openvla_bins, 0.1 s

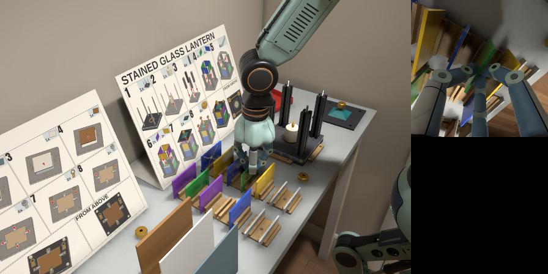R 113 72 846, 3 81 58, 80 33 -51, 3, tips 0 -11 147, 7 5 146, -7 5 147. Base. Camera 1396, -3 -81 -58

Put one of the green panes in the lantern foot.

128 128 128 128 128 128 3 128 129 128 128 127 128 129 126 127 128 128 128
